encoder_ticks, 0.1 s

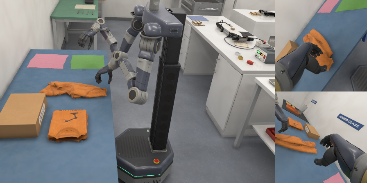R joints 16 29 28 102 63 -116 -59, 455 -245 1034, 29 41 -87, 50 71 50, 62, tips 15 9 124, 21 85 126, 4 86 125, -12 86 122, -28 88 109. L joints 57 31 -114 127 3 -85 45, 328 31 895, 0 0 -100, -91 40 0, 47, tips 15 -16 124, 21 -78 125, 4 -77 125, -13 -78 122, -28 -80 109. Torso joints 612. Base. Camera 384 1517 1727, -16 -84 -52, -99 15 7
2229,2381,2365,3206,2763,733,1379,62,15,9,124,21,85,126,4,86,125,-12,86,122,-28,88,109,2693,2405,753,3498,2085,1086,2557,47,15,-16,124,21,-78,125,4,-77,125,-13,-78,122,-28,-80,109,612,0,0,2048

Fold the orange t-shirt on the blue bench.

2229,2381,2365,3206,2763,733,1379,62,15,8,124,21,85,126,4,86,125,-12,87,122,-28,88,109,2687,2444,813,3518,2189,1107,2471,47,15,-16,124,21,-78,125,4,-78,125,-13,-78,122,-28,-80,109,612,0,0,2048
